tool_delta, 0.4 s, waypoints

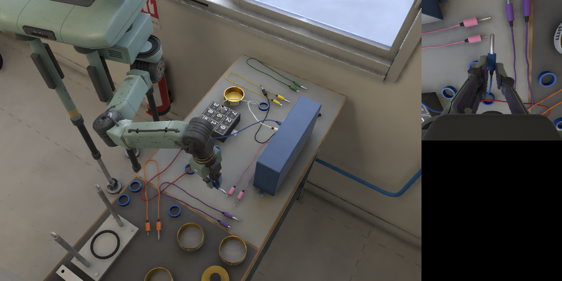R -21 983 528, 14 99 -4, -67 6 -74, 13. Base. Camera 1963, -2 82 57, 100 3 0

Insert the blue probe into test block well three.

R510478368530501541487 B500500500
